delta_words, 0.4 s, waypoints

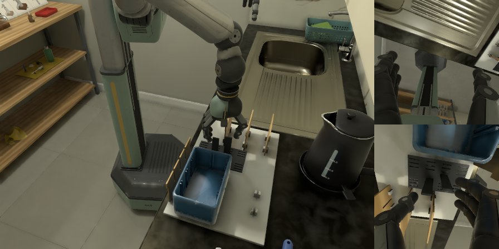R 109 578 618, 0 100 1, -100 0 10, 65, tips 0 -43 145, 23 40 146, 0 40 146, -23 40 146. L 250 351 1079, 0 100 0, -7 0 -100, 126, tips 0 76 145, 23 -74 147, 0 -74 147, -23 -74 147. Base. Camera 693, 0 66 75, 100 1 0

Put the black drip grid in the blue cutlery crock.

R down 23 tipleft 1 close 21t500509499i500494500m500494500r500494500 L right 0 B500500500
